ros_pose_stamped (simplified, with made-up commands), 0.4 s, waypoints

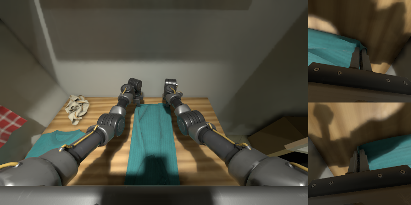R 665 -108 20, -3 0 -100, -100 -1 3, 4. L 663 126 22, -3 0 -100, 100 1 -3, 4. Base. Head 0 49. Camera 130 0 663, 66 0 -75, 0 -100 0
right_pose: {position: {x: 0.6651, y: -0.1079, z: 0.0203}, orientation: {x: 0.710, y: -0.704, z: -0.008, w: 0.011}}
right_gripper: {position: 0.0038}
left_pose: {position: {x: 0.6630, y: 0.1263, z: 0.0219}, orientation: {x: -0.705, y: -0.709, z: 0.012, w: 0.010}}
left_gripper: {position: 0.0042}
base: {forward: 0.0000, left: 0.0000, turn_left: 0.000}
head: {pan: 0.000, tilt: 0.852}

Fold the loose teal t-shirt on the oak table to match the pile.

right_pose: {position: {x: 0.6387, y: -0.1066, z: 0.0605}, orientation: {x: 0.708, y: -0.702, z: 0.055, w: -0.054}}
right_gripper: {position: 0.0000}
left_pose: {position: {x: 0.6373, y: 0.1272, z: 0.0607}, orientation: {x: -0.703, y: -0.707, z: -0.054, w: -0.053}}
left_gripper: {position: 0.0064}
base: {forward: 0.0001, left: 0.0000, turn_left: 0.000}
